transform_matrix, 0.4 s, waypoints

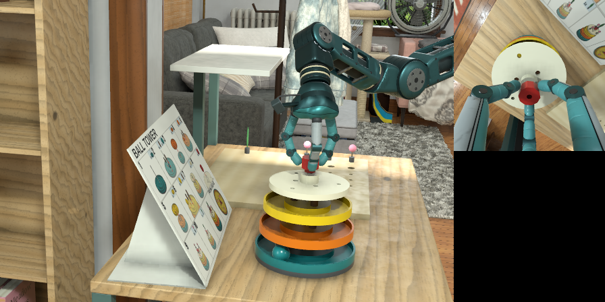R 509 435 214, 0 0 -100, 22 -97 0, 36, tips 0 -26 152, 22 13 152, -23 13 152. Base. Camera 431 1729 585, 18 -95 -27, -98 -20 3
matrix: 0.974 0.225 0.004 0.509 0.225 -0.974 -0.004 0.435 0.003 0.005 -1.000 0.214; gripper: 0.036; thumb: 0.000 -0.026 0.152; index: 0.022 0.013 0.152; middle: -0.023 0.013 0.152
base: 0.000 0.000 0.000

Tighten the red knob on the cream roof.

matrix: 0.830 0.558 0.007 0.509 0.558 -0.830 -0.003 0.435 0.004 0.007 -1.000 0.214; gripper: 0.017; thumb: 0.000 -0.021 0.150; index: 0.016 0.009 0.150; middle: -0.016 0.010 0.150
